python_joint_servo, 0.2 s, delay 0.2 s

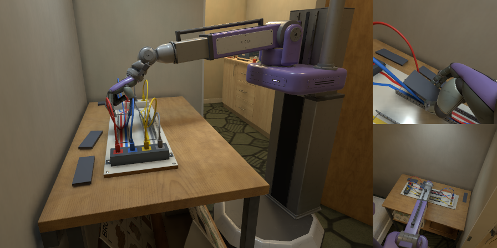R joints 5 83 113 16 -44 3, 761 3 76, 6 30 -95, 98 -17 1, 38, tips 15 17 122, 24 70 123, 6 70 123, -8 29 64, -17 31 56. Torso joints 689. Base. Camera 897 877 349, -39 -85 -35, -91 41 0
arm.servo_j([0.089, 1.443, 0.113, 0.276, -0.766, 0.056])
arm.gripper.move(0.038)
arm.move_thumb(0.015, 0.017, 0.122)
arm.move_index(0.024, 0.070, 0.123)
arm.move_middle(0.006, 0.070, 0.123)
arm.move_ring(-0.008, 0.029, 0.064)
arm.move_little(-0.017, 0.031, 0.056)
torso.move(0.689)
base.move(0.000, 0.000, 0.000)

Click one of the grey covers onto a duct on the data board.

arm.servo_j([0.090, 1.435, 0.114, 0.279, -0.759, 0.051])
arm.gripper.move(0.024)
arm.move_thumb(0.018, 0.046, 0.113)
arm.move_index(0.022, 0.056, 0.120)
arm.move_middle(0.005, 0.055, 0.118)
arm.move_ring(-0.008, 0.029, 0.063)
arm.move_little(-0.017, 0.031, 0.057)
